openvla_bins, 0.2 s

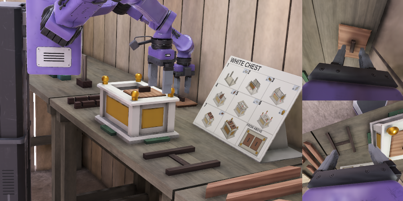R 27 -46 1601, -4 97 25, -41 -25 88, 94. L 139 -44 2275, -4 97 26, 90 -7 43, 42. Base. Camera 1417, 5 -97 -26

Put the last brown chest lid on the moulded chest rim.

128 128 128 128 128 128 255 127 141 132 128 128 128 113 128 128 128
